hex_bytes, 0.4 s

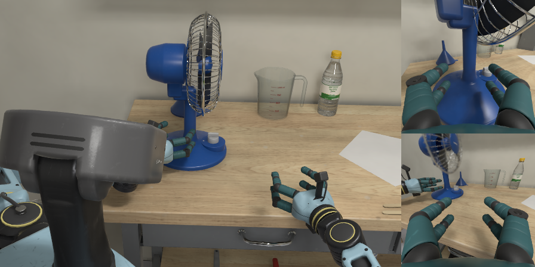R 209 584 827, -30 5 95, 96 0 30, 56, tips 19 -36 131, 19 36 131, -19 36 131, -19 -36 131. L -53 597 1053, 48 2 88, 88 0 -48, 69, tips 19 43 131, 19 -43 132, -19 -43 132, -19 43 132. Camera 681, 1 49 87, 100 -2 0

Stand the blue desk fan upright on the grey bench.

8008007FF80080080080780080080080080080080080080080080080080B80F9EE8008008008A8800783800800868800800867800800799800
